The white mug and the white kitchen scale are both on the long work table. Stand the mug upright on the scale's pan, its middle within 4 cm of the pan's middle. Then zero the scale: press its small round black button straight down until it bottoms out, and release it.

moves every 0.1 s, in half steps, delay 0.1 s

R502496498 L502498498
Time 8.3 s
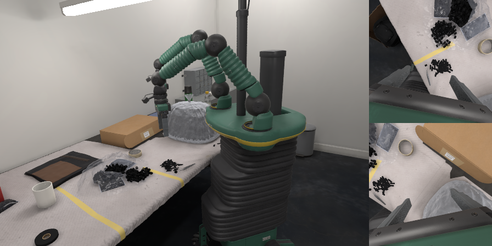C518 R458598639500600500472500596110e523495609 L467607540500600500472500596110e534504518

R502492498 L504498476500502500500
R502484498 L505500444500504500500
R504474498 L506500414500506500500
R504470496 L507502398500508500500
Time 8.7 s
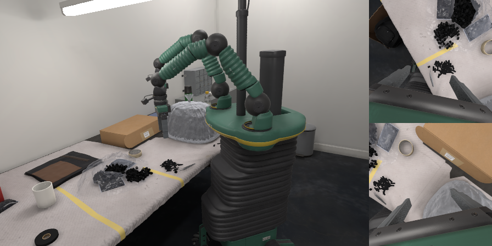C518 R458596639500600500472500596110e523495609 L467608532500600500474500597110e534503516

R504466496 L508502392500508500500
R502462498 L506502390500506500500
R502462500 L506502390500506500500
R502462500 L506504392500508500500
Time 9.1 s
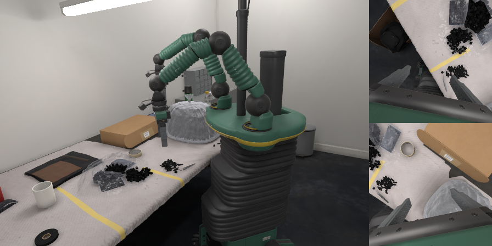C518 R459590638500600500472500596110e526494609 L468609510500600500479500598110e536502508

R502462500 L508504392500508500500
R502462500 L508502392498508502500
R502462498 L506502392498508502500
R502464498 L506502392498508500500
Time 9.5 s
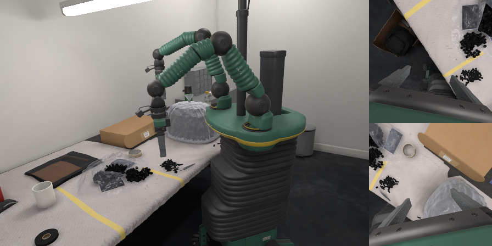C518 R458582639500600500472500596110e528493608 L469610487500600500485500599110e536502500

R502466498 L506504392500508500500
R502468498 L506504392500506500500
R504472498 L508504392500506500500
R504474500 L508502392498508500500
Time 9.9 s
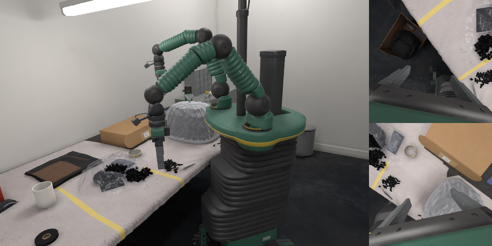C518 R458576639500600500472500596110e529493608 L470611464500600501491499600110e534505491

R502478500 L507502402498508502500
R502480500 L505502418498506502500
R502486498 L505500446
L502498476
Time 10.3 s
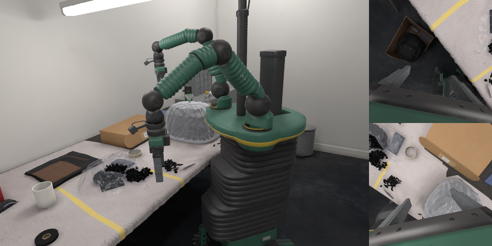C518 R459572638500600500472500596110e530493608 L471612445500600500496500600110e532510480

hold
L502496502500500500500
hold
hold
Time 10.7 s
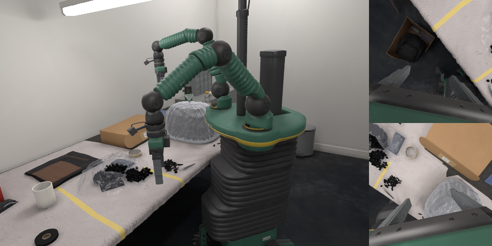C518 R459572638500600500472500596110e530493608 L471612444500600500496500600110e532511480

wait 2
R504494500 L502496500
L504494500
R504496500
hold
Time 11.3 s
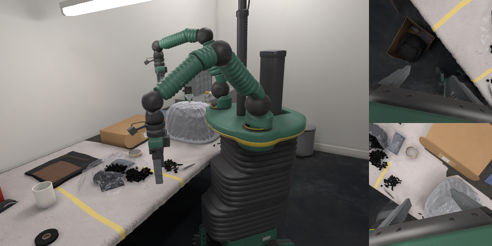C518 R459571638500600500472500596110e530493608 L471612444500600500496500600110e532510480

hold
B500501499
B502504493
B505511483
B509519472
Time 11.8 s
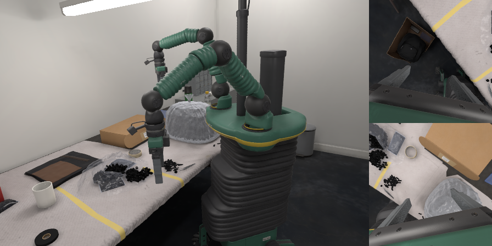C518 R459571639500600500473500596110e531493607 L470611444500600500497500600110e531510480

B512526461
B516532451
B519537443
B521541436
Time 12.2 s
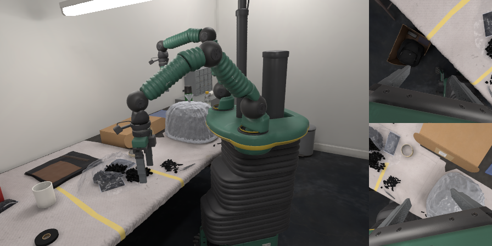C518 R467571640500600500484500599110e535493601 L456611446500600500508500600110e521511474

B523545430
B525547425
L500498500 B526549422
B527549422
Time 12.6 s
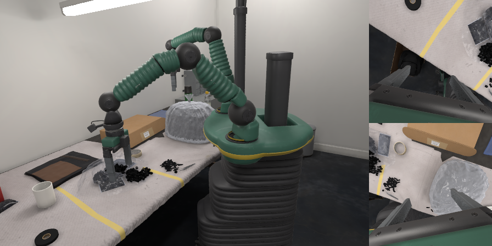C518 R482571640500600500505500600110e539493588 L430612452500600500528500596110e499511466

B526549423
B525547426
B523545430
B521541436
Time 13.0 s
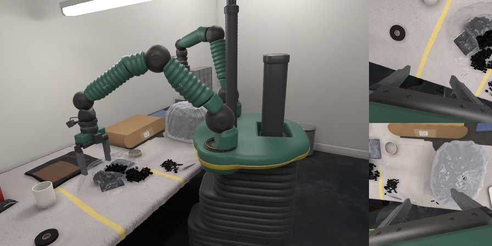C518 R498571636500600500530500595110e541493569 L400612468500600500552500585110e468511464

B519536443
B516530452
B512524462
B508518472
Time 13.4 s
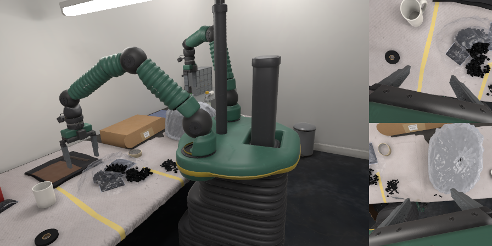C518 R507571631500600500544500590110e540493561 L385612480501600500564499577110e455510466

B505511483
hold
hold
hold
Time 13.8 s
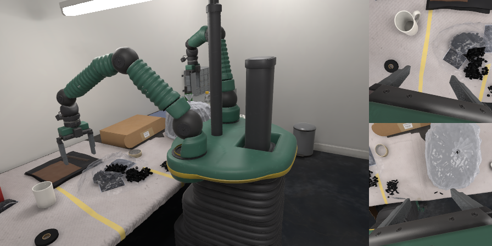C518 R511571630500600500549500587110e539493558 L380612486500600500569500573110e449510468

hold
hold
hold
hold
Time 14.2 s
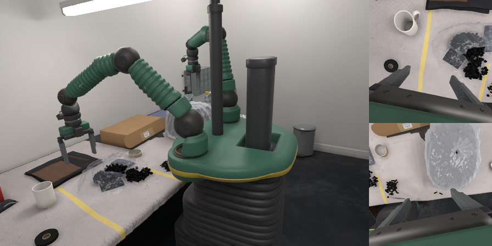C518 R511571631500600500549500587110e539493558 L380612486500600500569500573110e449510468

hold
hold
L464506499507500507500
L424516497515502515500
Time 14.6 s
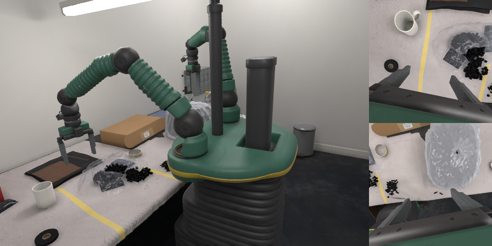C518 R511571630500600500549500587110e539493558 L380612486500600501569500573110e448511467

L396524495518502520500
L386526494522502522500
L384528493522502524500
L386530496522502524500
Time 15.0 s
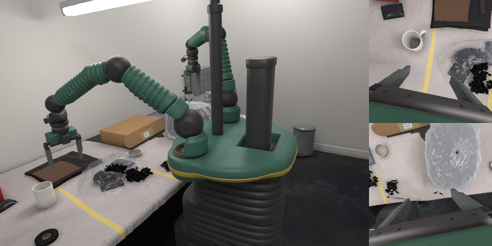C518 R511571630500600500549500587110e539493558 L361617486489599512570499572110e440519463

L388536496522502524500
L396542497522500524500
L420546497520500522500
L448542497516500518500
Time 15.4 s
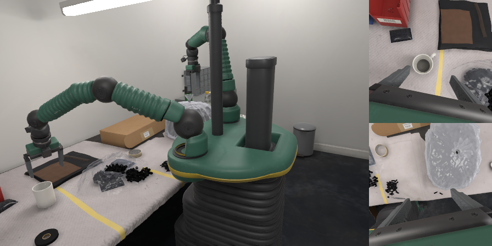C518 R511571630500600500549500587110e539493558 L338625485474593527571499571110e429535457

L474524498509500511500
L492506499503500506500
hold
hold
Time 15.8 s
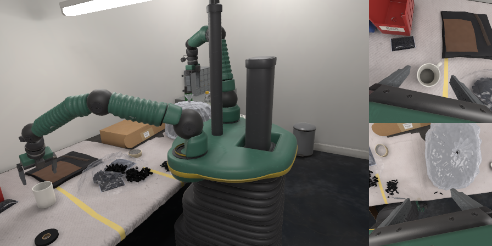C518 R511571630500600500549500587110e539493558 L331631485467588533571500571110e426543453

hold
hold
L495520508504500502500
L489542513505500507500
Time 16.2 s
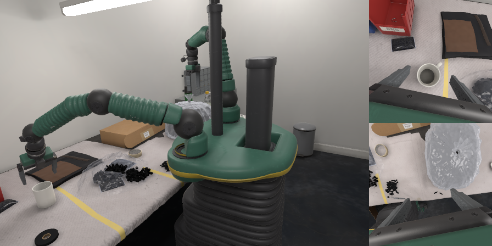C518 R511571630500600500549500587110e539493558 L330631485467588534571500571110e426542453

L489558513505500507500
L491562509505500507500
L495564506
L495558506
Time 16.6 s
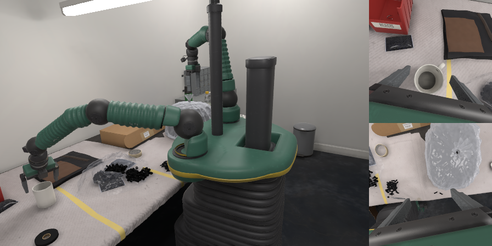C518 R511571630500600500549500587110e539493558 L328644487463585537571500571110e424551452

L497546506
L500534504
L502516500
hold
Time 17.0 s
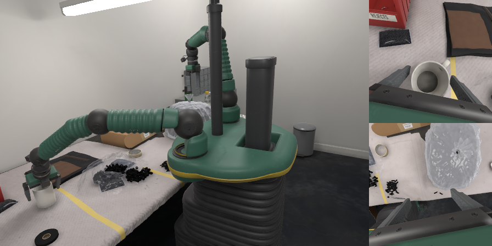C518 R511571630500600500549500587110e539493558 L327654488463585537571500571110e422560453

L502496498
L502496500500500500460
L502496500500500500460
L502496500500500500460
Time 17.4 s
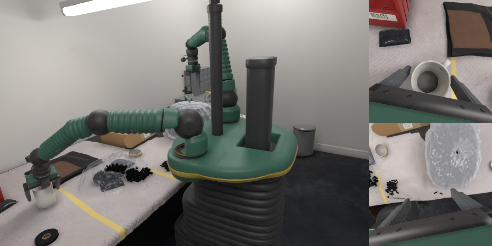C518 R511571630500600500549500587110e539493558 L327654488463585537571500571093e422561453

L502496498500500500470
hold
hold
hold
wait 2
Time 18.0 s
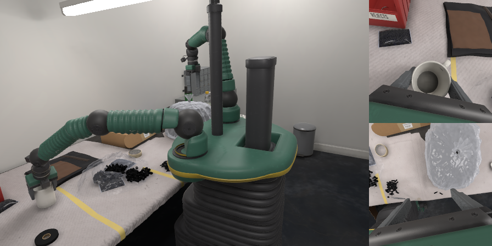C518 R511571630500600500549500587110e539493558 L327654488463585537571500571079e422561453

L504462500
L504426500
L500394500500498502500
L502384498
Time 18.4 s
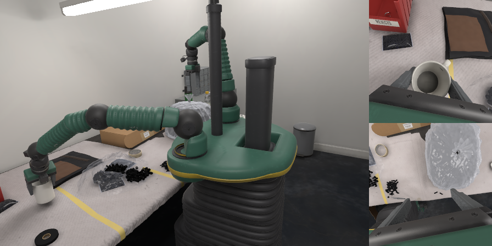C518 R511571630500600500549500587110e539493558 L327646488463585537571500571079e423556452

L504380500500496500500
L502384500500494500500
L502386502500494500500
L502384500502496500500
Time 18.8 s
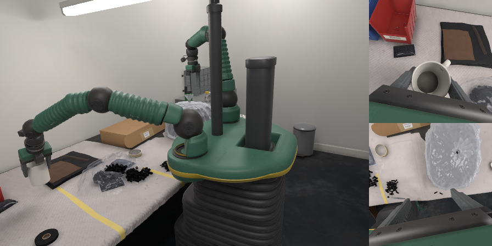C518 R511571630500600500549500587110e539493558 L327622488462585535568500573079e427541453

L502384500502496500500
L502384500500494502500
L508386505
L517388512500496500500
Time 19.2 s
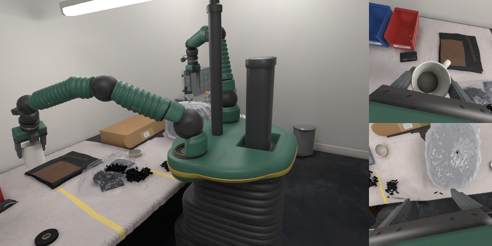C518 R511571630500600500549500587110e539493558 L327596488460585534565500576079e432529455

L530394521500494500500
L542400528
L551406537500496500500
L557410539500496500500
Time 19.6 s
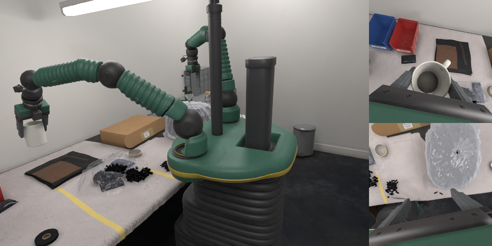C518 R511571630500600500549500587110e539493558 L333579493459585533563501578079e438521457

L560416544500494500500
L560420544
L556432541500496500500
L547446534
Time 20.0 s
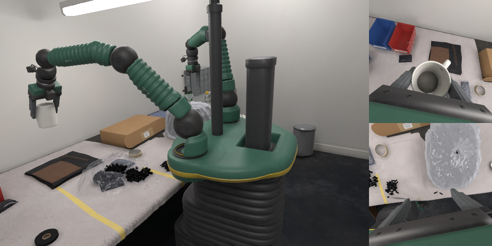C518 R511571630500600500549500587110e539493558 L345562502458585531560501580079e449509461

L528470519
L512486505502500500500
L502496498
hold
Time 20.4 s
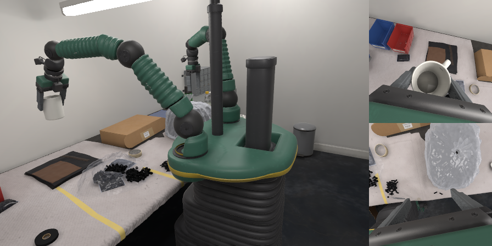C518 R511571630500600500549500587110e539493558 L350557506457585531559500581079e454505463

hold
hold
B500499500
B499496499
B498492499
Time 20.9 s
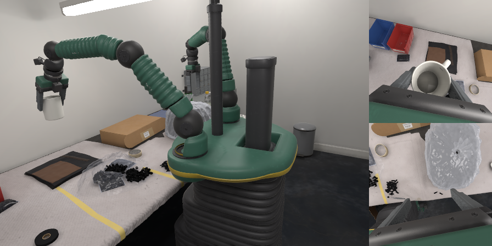C518 R511571630500600500549500587110e540493558 L350557506457585531559500581079e455505463

B498487498
B497483498
B496479497
B494475496
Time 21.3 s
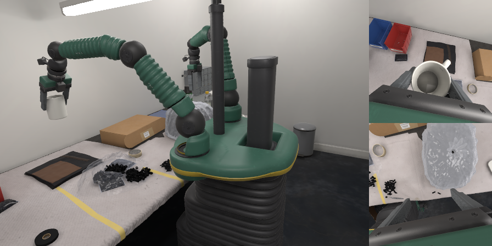C518 R515571634500600500550500587110e543493562 L353557510458585532560500580079e457505467

B494471495
B493467495
B493463495
B492459494
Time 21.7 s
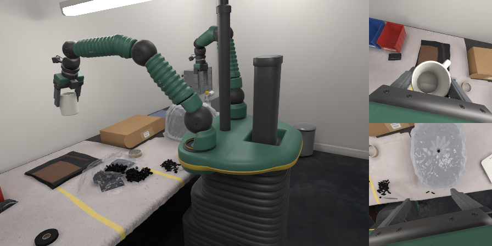C518 R526571644500600500551500586110e552493571 L362557522458585532561500579079e466505478

B491456493
B490452493
B489449493
B489446492
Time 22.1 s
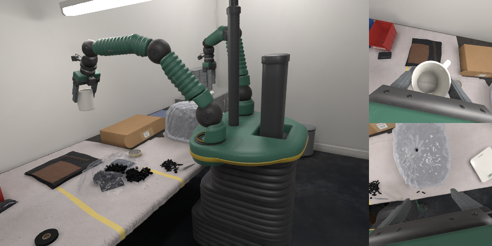C518 R544571661500600500553500585110e571493590 L377557543459585533563500578079e482505499

B488444491
B488441491
B487438491
B486436490
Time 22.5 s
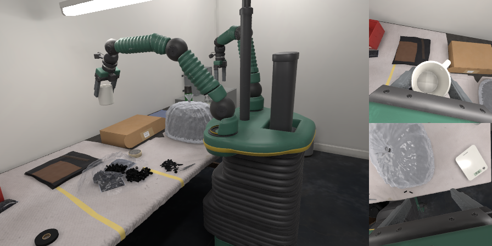C518 R562571678500600500555500584110e586493604 L393557564459585534564500577079e495505514

B486434490
B486432490
B486430489
B485429489
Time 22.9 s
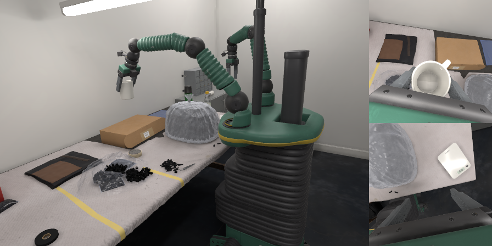C518 R588571699500600500557500582110e609493624 L415557590460585535567500575079e515505538

B485428489
B485428489
B485427489
B484427489
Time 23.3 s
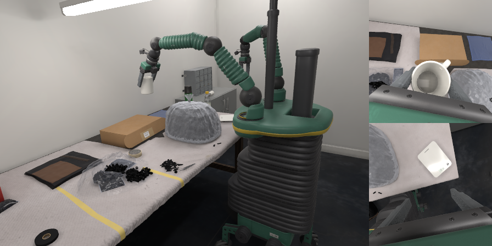C518 R616571721500600500560500580110e635493646 L440557618462585536569500572079e538505562

B484427489
B485427489
B485427489
B485428489
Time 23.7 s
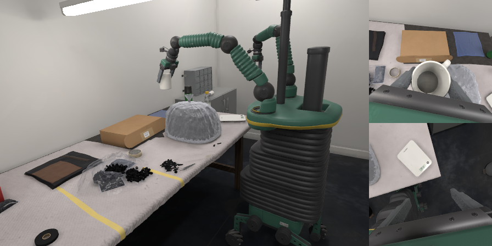C518 R646571743500600500563500578110e662493667 L466557646463585538571500570079e563505587

B485429489
B485430489
B485431490
B486433490
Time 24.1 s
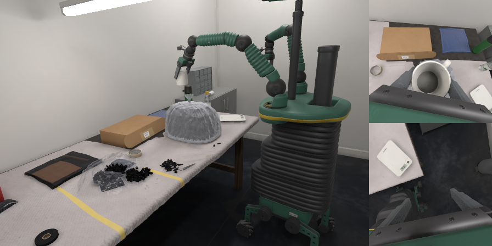C518 R676571763500600500565500576110e689493686 L493557672464585539574500567079e587505610

B487435490
B487438491
B487440491
B488442491
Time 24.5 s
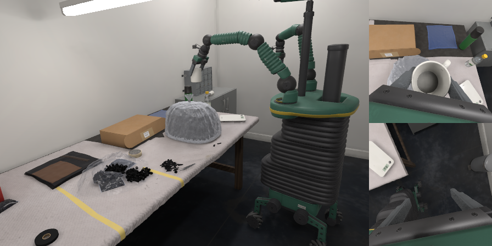C518 R703571781500600500567500574110e714493704 L518557696465585540576501565079e610505630

B489445492
B489448492
B490451492
B491455493
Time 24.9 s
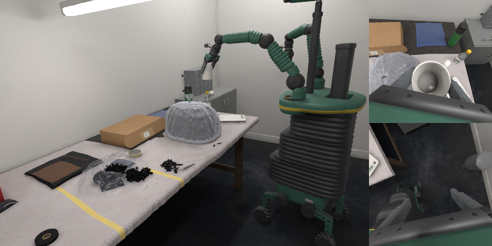C518 R727571795500600500569500572110e736493718 L540557715466585541577501563079e630505647

B491458494
B492462494
B493465495
B494469496
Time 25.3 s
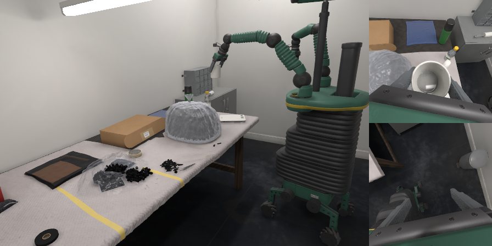C518 R746571806500600500571500571110e753493728 L557557729467585541579501562079e646505659

B494473496
B495478496
B496482497
B498486498
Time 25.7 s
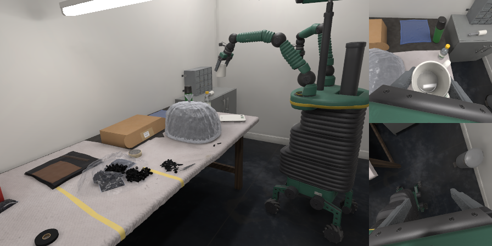C518 R759571813500600500572500570110e766493735 L569557739468585542580501561079e658506668

B498490499
L498498496 B499494499
hold
hold
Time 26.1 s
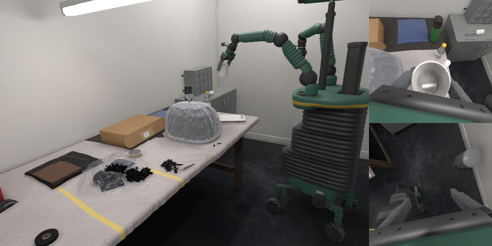C518 R763571815500600500572500569110e769493737 L572557741468585542580501560079e660506670

hold
L517524512
L535554529
L547574540
